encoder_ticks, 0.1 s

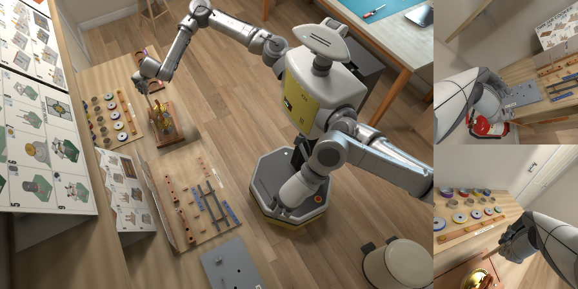R joints 83 80 -93 103 62 -79 109, 670 -507 1031, 0 2 -100, 47 -88 -1, 0, tips 17 40 133, 26 59 136, 6 52 133, -11 47 60. L joints 46 115 -7 144 99 -82 75, 426 361 1255, 0 0 -100, -96 -27 0, 35, tips 14 -25 134, 26 -77 136, 7 -77 135, -11 -43 71. Torso joints 725. Base. Camera 659 554 2061, -15 -50 -85, -90 42 -8
2993,2963,991,3224,2751,1145,3288,0,17,40,133,26,59,136,6,52,133,-11,47,60,2566,3354,1968,3686,3180,1119,2900,35,14,-25,134,26,-77,136,7,-77,135,-11,-43,71,725,0,0,2048

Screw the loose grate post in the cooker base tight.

3006,2864,1011,3107,2859,944,3519,0,17,60,125,22,42,129,6,50,132,-11,46,60,2565,3351,1970,3686,3180,1116,2901,35,14,-25,134,26,-76,136,7,-77,135,-11,-43,71,725,0,0,2048
